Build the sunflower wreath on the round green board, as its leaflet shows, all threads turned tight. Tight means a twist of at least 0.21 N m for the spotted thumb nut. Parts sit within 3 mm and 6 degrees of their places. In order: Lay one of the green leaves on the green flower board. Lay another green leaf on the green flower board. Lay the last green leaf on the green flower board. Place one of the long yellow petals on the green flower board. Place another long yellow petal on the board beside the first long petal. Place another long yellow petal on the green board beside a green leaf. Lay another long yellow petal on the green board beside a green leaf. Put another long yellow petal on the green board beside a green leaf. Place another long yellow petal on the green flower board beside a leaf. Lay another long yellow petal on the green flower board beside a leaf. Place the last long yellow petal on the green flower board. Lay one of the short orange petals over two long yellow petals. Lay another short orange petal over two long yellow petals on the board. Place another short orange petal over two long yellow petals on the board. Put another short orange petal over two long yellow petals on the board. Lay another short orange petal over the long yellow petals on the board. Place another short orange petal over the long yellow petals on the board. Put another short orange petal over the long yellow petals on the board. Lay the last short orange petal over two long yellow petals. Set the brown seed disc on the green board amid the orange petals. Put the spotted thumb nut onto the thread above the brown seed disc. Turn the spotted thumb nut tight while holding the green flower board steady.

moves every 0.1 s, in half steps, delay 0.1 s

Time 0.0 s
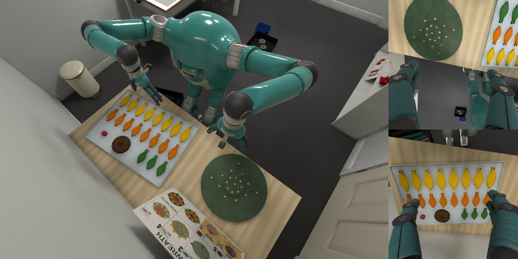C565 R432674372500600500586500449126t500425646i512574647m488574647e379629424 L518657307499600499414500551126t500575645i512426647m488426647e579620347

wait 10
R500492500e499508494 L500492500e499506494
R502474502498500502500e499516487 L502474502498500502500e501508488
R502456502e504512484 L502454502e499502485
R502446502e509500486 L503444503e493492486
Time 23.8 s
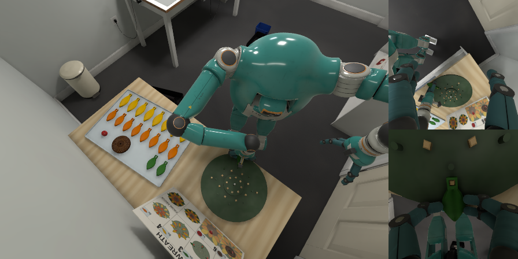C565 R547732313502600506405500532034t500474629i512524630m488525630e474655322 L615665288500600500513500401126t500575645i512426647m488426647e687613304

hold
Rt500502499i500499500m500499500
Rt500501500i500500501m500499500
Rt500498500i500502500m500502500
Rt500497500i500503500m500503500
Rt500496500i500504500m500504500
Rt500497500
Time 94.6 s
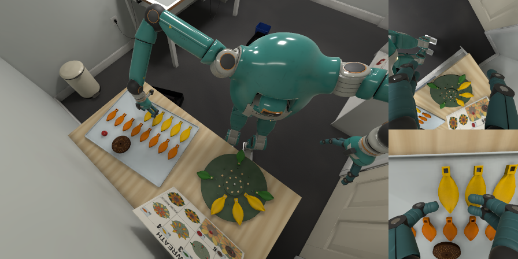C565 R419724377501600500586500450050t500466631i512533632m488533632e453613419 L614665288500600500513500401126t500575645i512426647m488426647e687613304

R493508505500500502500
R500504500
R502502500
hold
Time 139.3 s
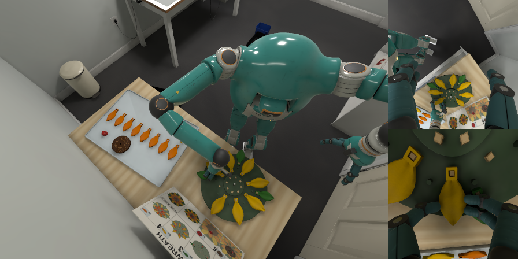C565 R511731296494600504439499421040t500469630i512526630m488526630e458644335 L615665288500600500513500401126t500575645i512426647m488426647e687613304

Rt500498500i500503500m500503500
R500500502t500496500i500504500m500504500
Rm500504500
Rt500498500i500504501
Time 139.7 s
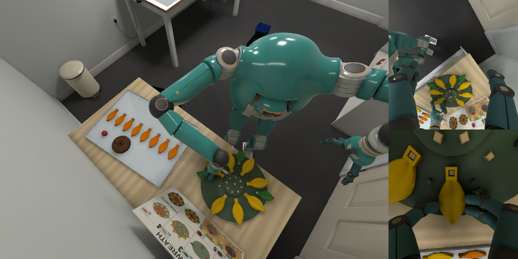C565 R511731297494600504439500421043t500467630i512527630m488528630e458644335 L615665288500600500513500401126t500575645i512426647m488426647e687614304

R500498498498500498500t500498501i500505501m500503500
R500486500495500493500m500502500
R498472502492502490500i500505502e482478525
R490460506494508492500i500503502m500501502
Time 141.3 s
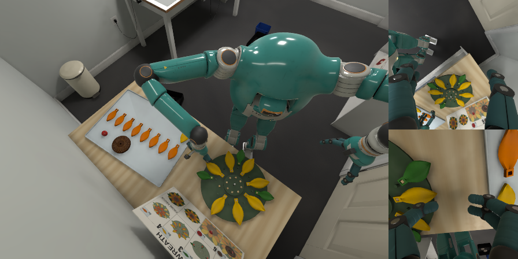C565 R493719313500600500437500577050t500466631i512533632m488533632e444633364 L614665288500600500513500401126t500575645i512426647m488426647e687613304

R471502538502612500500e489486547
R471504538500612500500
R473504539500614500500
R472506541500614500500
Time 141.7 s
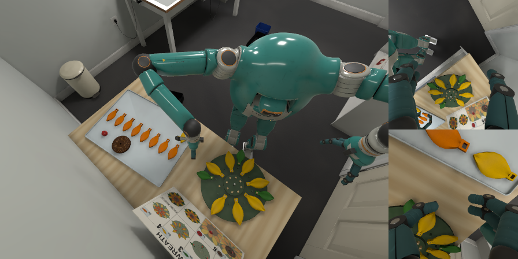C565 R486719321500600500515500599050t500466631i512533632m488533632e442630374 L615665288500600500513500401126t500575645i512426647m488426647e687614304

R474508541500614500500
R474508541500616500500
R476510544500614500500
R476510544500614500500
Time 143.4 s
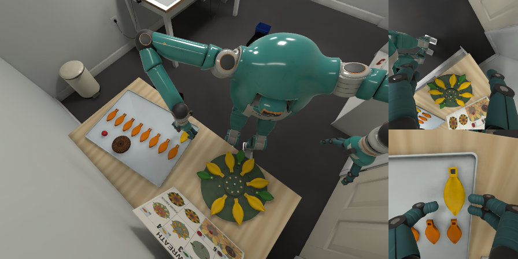C565 R473726344500600500586500449050t500466631i512533632m488533632e443623398 L615665288500600500513500401126t500575645i512426647m488426647e687613304

R504524499
R504528501
R502524500
R497516503
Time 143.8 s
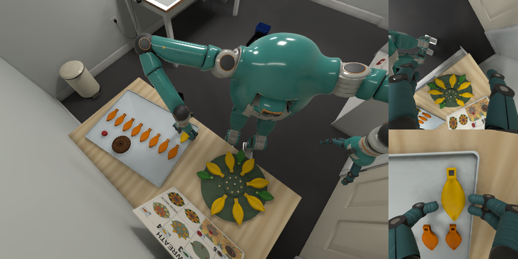C565 R474730344500600500586500449050t500466631i512533632m488533632e442625395 L614665288500600500513500401126t500575645i512426647m488426647e687613304

R490508506
R484502509
R481500510
R484500509
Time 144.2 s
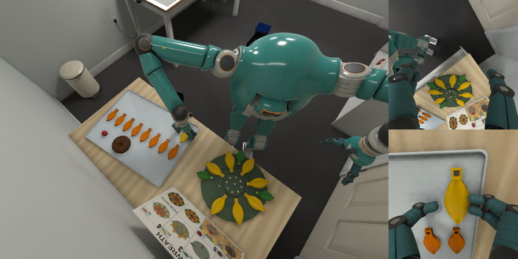C565 R472732346500600500586500449050t500466631i512533632m488533632e442626395 L615665288500600500513500401126t500575645i512426647m488426647e687613304

R490500506
R502498500500506500500
R510498494500510500500
R510498494
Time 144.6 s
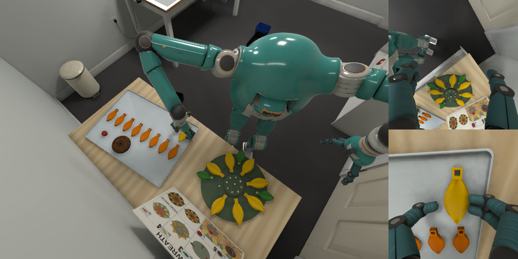C565 R471732346500600500585500447050t500466631i512533632m488533632e443625397 L615665288500600500513500401126t500575645i512426647m488426647e687613304

R505500497500502500500
hold
R500500500
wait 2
R500502500500502500500
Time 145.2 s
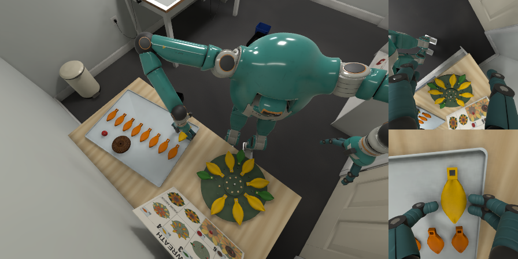C565 R472732346500600500584500445050t500466631i512533632m488533632e443625396 L615665288500600500513500401126t500575645i512426647m488426647e687613304

R502504500
R502510500
R502516500
R500514500
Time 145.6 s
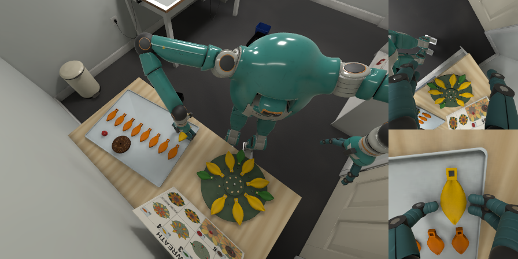C565 R472732346500600500583500444050t500466631i512533632m488533632e442626395 L615665288500600500513500401126t500575645i512426647m488426647e687613304

hold
hold
Rt500505499i500495499m500495499
hold
hold
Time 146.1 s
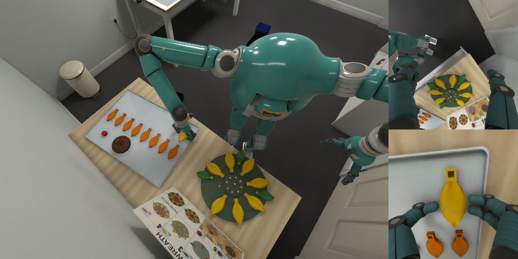C565 R472734346500600500583500445048t500467630i512532631m488532631e442626395 L615665288500600500513500401126t500575645i512426647m488426647e687613304

Rt500498501i500495500m500499500
Rt500502499i500496500m500496500
Rt500504498i500495499m500494499
Ri500497499m500495499
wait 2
R498488500
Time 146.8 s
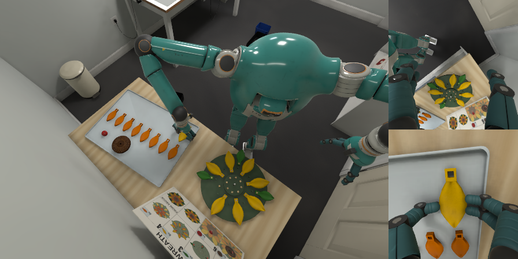C565 R472734346500600500583500444042t500469629i512527630m488528630e442627395 L615665288500600500513500401126t500575645i512426647m488426647e687613304

R500474498
R505462489500492500500t500503500i500497500
R511456478500478500500
R515462469500450500500i500497499
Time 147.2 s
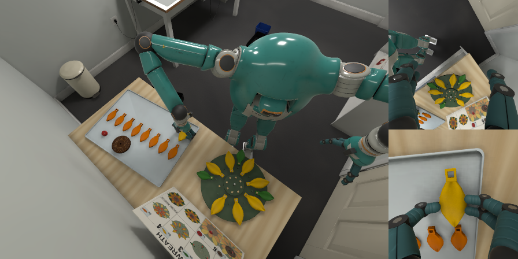C565 R472729345500600500584500446040t500470629i512526630m488527630e443625396 L614665288500600500513500401126t500575645i512426647m488426647e687613304

R517474463500420500500
R518482457500400500500
R521486453500392500500e496512454
R523490454502388500500
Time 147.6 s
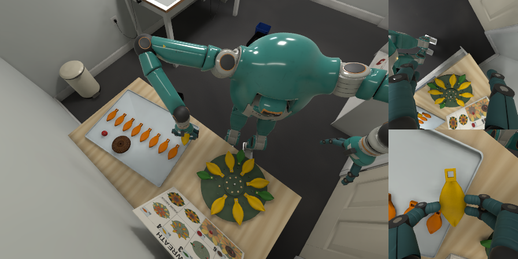C565 R476723337500600500600500496040t500470630i512526630m488527630e442626393 L615665288500600500513500401126t500575645i512426647m488426647e687613304

R521492453500388500500
R522500458500388500500
R522500456500388500500
R521500453500388500500
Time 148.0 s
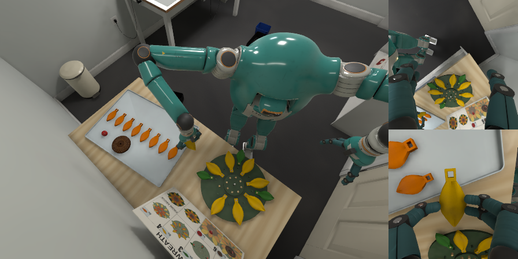C565 R480721328500600500571500571040t500470630i512526630m488527630e441629382 L615665288500600500513500401126t500575645i512426647m488426647e687613304

R521500453500388500500e506512448
R520500455500388500500e507508450
R520500455500386500500e509510451
R522502456500388500500e508512455
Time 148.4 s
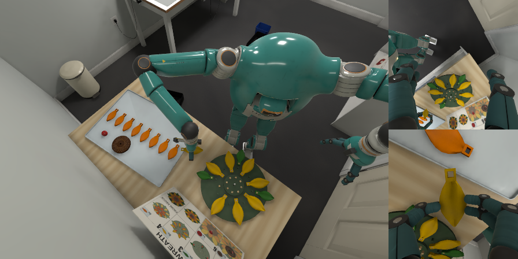C565 R485721318500600500495500600040t500470630i512526630m488527630e442631371 L614665288500600500513500401126t500575645i512426647m488426647e687613304

R523498454500388500500e511510453
R520500455500388500500e512510456
R520502455500388500500e514510456
R521502453500388500500e517508455
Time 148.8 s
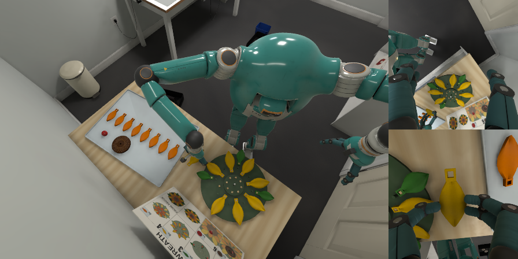C565 R490721308500600500423500564040t500470630i512526630m488527630e445634361 L615665288500600500513500401126t500575645i512426647m488426647e687614304

R522508456500388500500
R520506455500386500500
R520506455500386500500
R520508455500388500500
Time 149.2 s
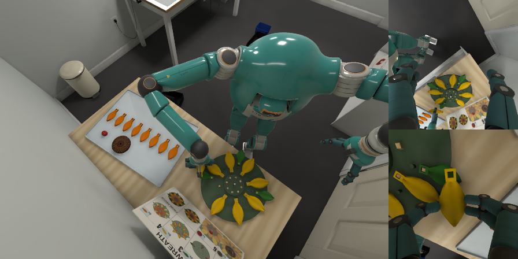C565 R494722298500600500401500486040t500470630i512526630m488527630e448637351 L615665288500600500513500401126t500575645i512426647m488426647e687613304

R521510453500388500500e524510458
R521512453500388500500e526508457
R520510455500388500500e525510461
R519512461500398498500e522514466
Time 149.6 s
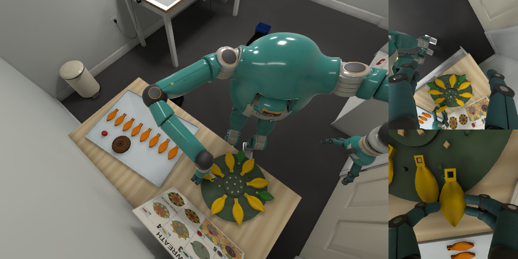C565 R499724288500600500443500418040t500470630i512526630m488527630e454639342 L614665288500600500513500401126t500575645i512426647m488426647e687613304

R517508463498412500500e521510472
R515512471500440500500
R512512474500468500500
R507512485500488500500
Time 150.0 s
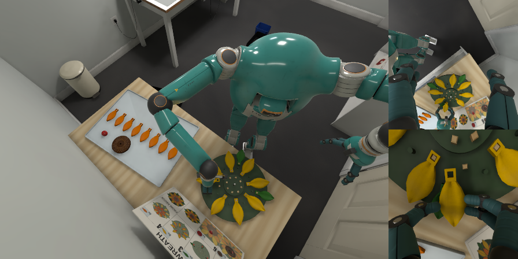C565 R503726281500600500502500400040t500470630i512526630m488527630e458642336 L614665288500600500513500401126t500575645i512426647m488426647e687613304

R503508495
hold
R500502502
hold
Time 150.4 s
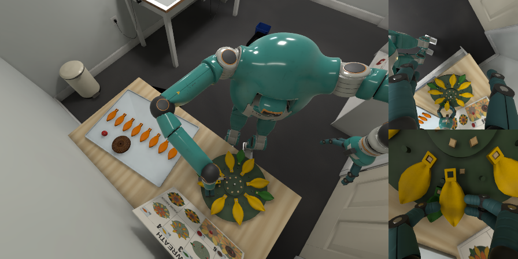C565 R504728279500600500507500400040t500470630i512526630m488527630e460643334 L614665288500600500513500401126t500575645i512426647m488426647e687613304

hold
hold
R501500488500500502500
R503502476501498506500
R506502475501498506500
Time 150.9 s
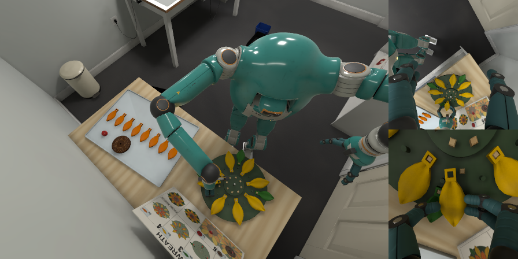C565 R504728278499600500507500400040t500470630i512526630m488527630e460643333 L614665288500600500513500401126t500575645i512426647m488426647e687613304

R504502481499500506500
R500506490
R498510498
R500510500
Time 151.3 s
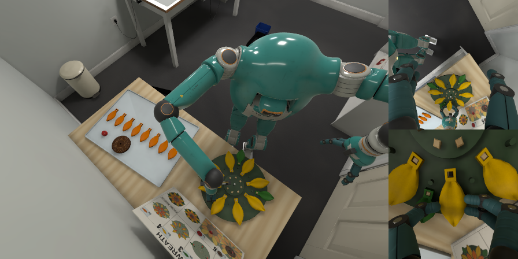C565 R504729274495600500508500400040t500470630i512526630m488527630e463644330 L615665288500600500513500401126t500575645i512426647m488426647e687613304

R502508498
R502506500
R501506504
R500506502
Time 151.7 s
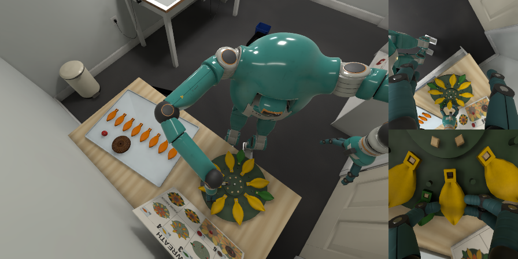C565 R505731274496600499508500400040t500470630i512526630m488527630e464645329 L615665288500600500513500401126t500575645i512426647m488426647e687613304

R498506500
hold
hold
hold
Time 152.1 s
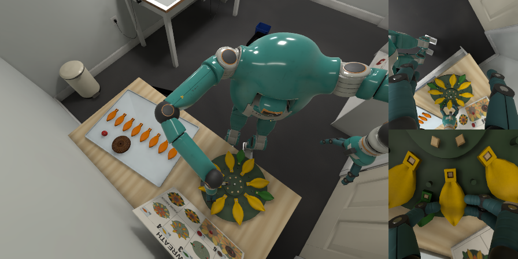C565 R505731274496600500508500400040t500470629i512526630m488527630e464646329 L615665288500600500513500401126t500575645i512426647m488426647e687613304

R498502500t500502500m500498500
R498500500t500501500i500499500m500499500
Rt500499500i500501500m500501500
Rt500498500i500502500m500503500
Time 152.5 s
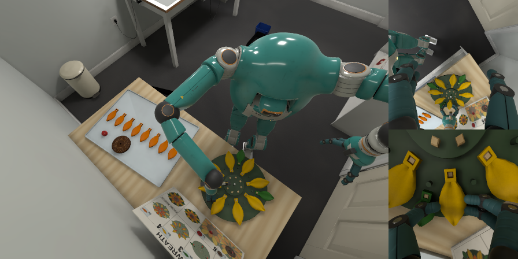C565 R504731274496600500508500400040t500470630i512526630m488527631e464646329 L615665288500600500513500401126t500575645i512426647m488426647e687613304

R500500502t500496500i500504500m500504500
hold
R500500500
R500498500t500498501
R500488500501500494500
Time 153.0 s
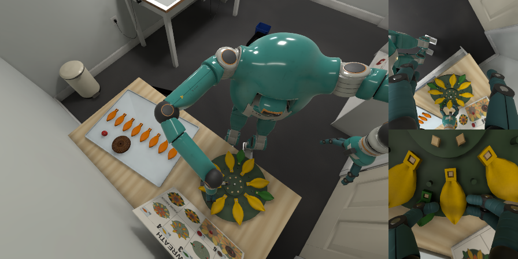C565 R504731274496600500508500400046t500467629i512530630m488531631e464646330 L615665288500600500513500401126t500575645i512426647m488426647e687613304

R498472500500500490500
R495452503t500501500i500501500
R490436510500502498500t500502499
R473426529500520500500
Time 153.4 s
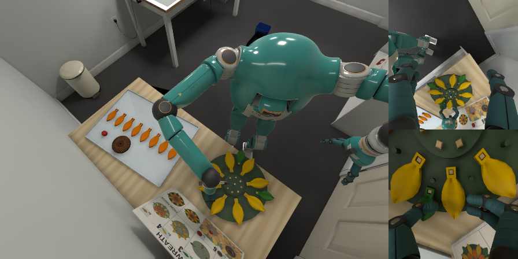C565 R504725274500600500508500400048t500466630i512530630m488531631e461643332 L614665288500600500513500401126t500575645i512426647m488426647e687613304

R452426547500544500500
R434444563500574500500t500501500e452454575
R428468572502598498500e455462582
R423486575502610498500
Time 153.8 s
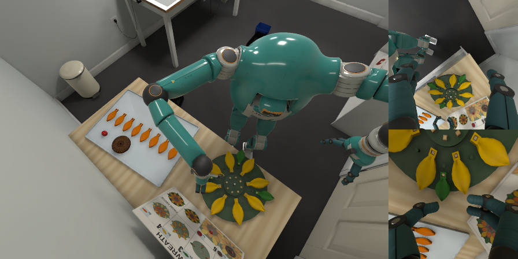C565 R495711283500600499477499403046t500467629i512531630m488531631e453634344 L615665288500600500513500401126t500575645i512426647m488426647e687613304

R423496575500610500500
R423500577500612500500
R423500577500612500500
R423500575502612500500
